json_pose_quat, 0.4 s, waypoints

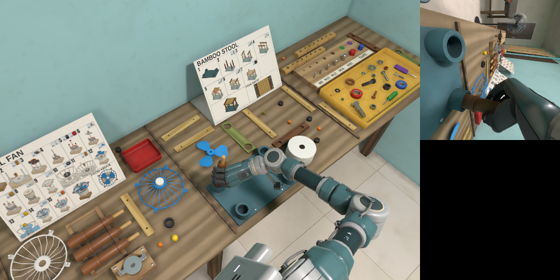R 533 -342 110, 80 14 -59, -16 99 2, 24, tips 14 26 124, 21 66 125, 3 63 125, -12 58 121, -28 60 108. Base. Camera 40 96 1181, 48 -38 -80, -61 -79 0
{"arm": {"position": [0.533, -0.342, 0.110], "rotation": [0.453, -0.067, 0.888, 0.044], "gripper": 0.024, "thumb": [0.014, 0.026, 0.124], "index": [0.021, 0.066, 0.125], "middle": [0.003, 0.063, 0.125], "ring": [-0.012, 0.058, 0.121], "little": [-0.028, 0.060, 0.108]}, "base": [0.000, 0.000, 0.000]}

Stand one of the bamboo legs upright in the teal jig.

{"arm": {"position": [0.532, -0.343, 0.098], "rotation": [0.452, -0.067, 0.888, 0.045], "gripper": 0.009, "thumb": [0.020, 0.056, 0.113], "index": [0.021, 0.045, 0.117], "middle": [0.004, 0.053, 0.120], "ring": [-0.013, 0.056, 0.120], "little": [-0.027, 0.060, 0.108]}}
